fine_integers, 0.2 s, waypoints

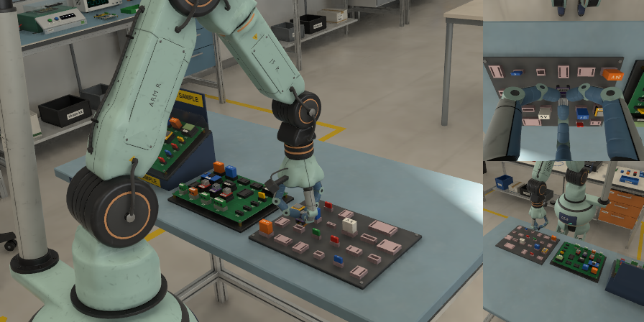R 380 -68 73, 0 -1 -100, 50 87 -1, 12, tips 0 -14 132, 12 6 132, -13 7 131. Base. Camera -464 -789 740, 62 66 -43, 69 -71 -9
38022,-6830,7305,8130,30322,-143,1217,0,-1435,13162,1185,647,13206,-1263,691,13138,0,0,0

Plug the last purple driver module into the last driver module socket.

38585,-655,7328,8132,30348,0,14,0,-587,12660,28,-91,12353,-181,100,12378,-11,-8,0
